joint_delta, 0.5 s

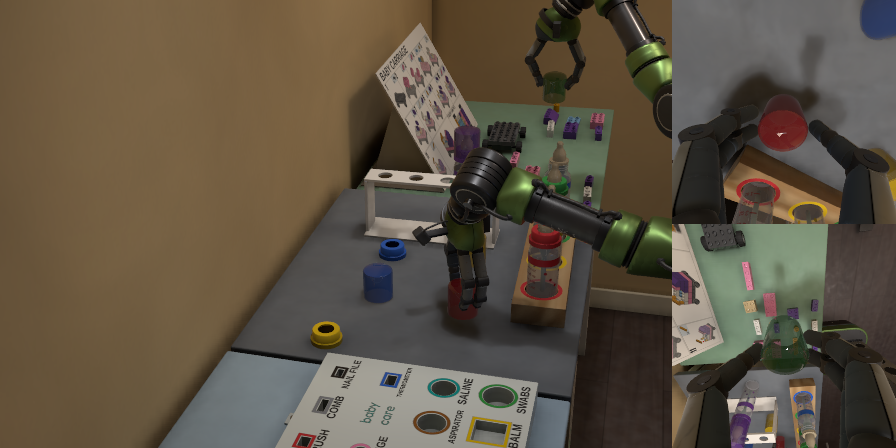R joints 49 14 117 30 -100 145, 426 -530 201, 1 0 -100, -100 0 -1, 41, tips 0 -29 146, 12 29 146, -12 29 146. L joints -9 2 103 30 -79 131, 506 95 43, 0 0 -100, 50 -87 0, 55, tips 0 36 145, 12 -36 147, -12 -35 147. Torso joints 644. Base. Camera 285 1402 831, 28 -85 -45, -96 -29 -5

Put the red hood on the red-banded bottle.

R456468576518449522485t500510498i500492498m500492498 L500499501500501499488t500493500i500507500m500507500 B500500500
